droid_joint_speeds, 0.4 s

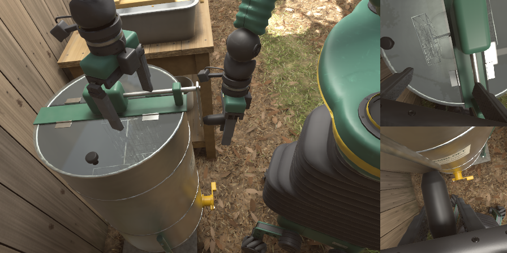R joints -27 50 23 105 -36 17 49, 387 167 857, 8 23 -97, 42 -89 -18, 48. L joints 15 34 4 82 -2 64 -11, 546 305 1059, 0 0 -100, 0 -100 0, 110. Torso joints 687. Camera 230 585 1433, 35 -54 -76, -90 -42 -11

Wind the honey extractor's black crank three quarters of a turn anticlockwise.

[-0.01, 0.00, 0.00, 0.00, 0.01, 0.01, 0.00, 1.00, 0.00, 0.00, 0.00, 0.00, 0.00, 0.00, 0.00, 0.00, 0.000]
